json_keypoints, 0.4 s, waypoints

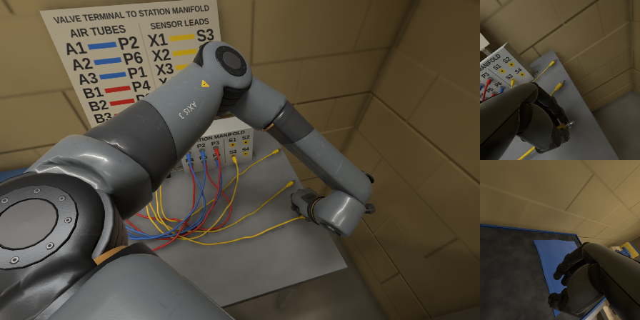R 348 -452 316, -1 1 -100, 3 -100 -1, 23, tips 17 27 123, 25 66 124, 6 66 125, -13 40 67. L 499 78 44, 7 -6 -100, -58 -81 1, 8, tips 16 -35 123, 25 -58 125, 6 -60 124, -14 -42 56. Base. Head 35 48. Camera 115 45 650, 55 38 -74, 57 -82 0
{"right": {"points": [348.8, -452.6, 436.4, 347.4, -430.5, 316.5, 348.5, -473.0, 316.2], "thumb": [16.8, 26.9, 123.3], "index": [25.2, 65.8, 124.4], "middle": [5.6, 66.1, 124.6], "ring": [-13.1, 40.3, 66.5]}, "left": {"points": [490.8, 84.8, 163.3, 490.6, 66.2, 43.9, 506.7, 88.9, 43.6], "thumb": [16.5, -34.6, 123.0], "index": [24.5, -58.2, 124.8], "middle": [5.6, -59.7, 123.7], "ring": [-13.5, -42.4, 56.3]}, "base": [0.0, 0.0, 0.000], "head": [0.612, 0.839]}

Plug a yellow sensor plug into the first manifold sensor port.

{"right": {"points": [348.8, -452.4, 436.1, 347.3, -430.4, 316.2, 348.4, -472.7, 315.9], "thumb": [16.5, 27.0, 123.5], "index": [25.3, 65.7, 124.4], "middle": [5.6, 66.7, 124.3], "ring": [-13.5, 40.2, 66.6]}, "left": {"points": [479.4, 119.7, 229.9, 487.9, 108.4, 110.4, 491.0, 128.2, 110.4], "thumb": [18.8, -54.3, 115.6], "index": [23.6, -46.2, 119.8], "middle": [5.6, -52.0, 119.6], "ring": [-13.3, -42.1, 57.0]}, "head": [0.610, 0.839]}
